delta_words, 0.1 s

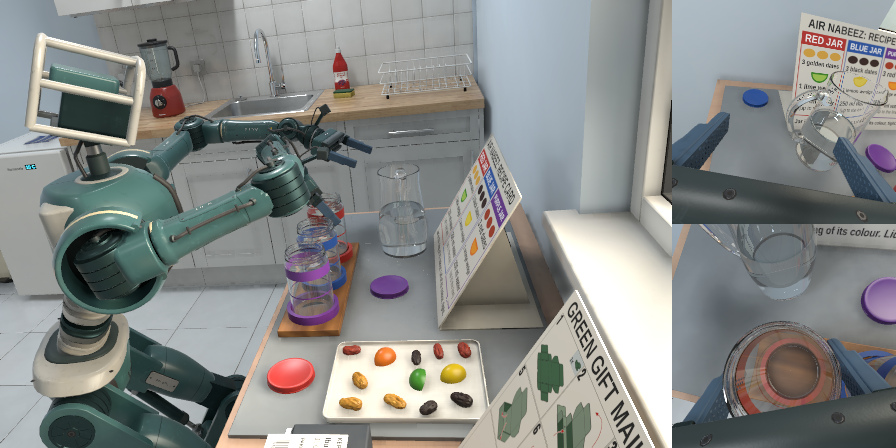R -77 496 1231, 51 85 13, 25 0 -97, 88. L 12 420 1423, 86 36 -37, -39 0 -92, 110. Base. Camera 637, -5 39 92, 99 12 0

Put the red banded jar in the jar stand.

R left 1 down 5 close 12 L right 0 B500500500
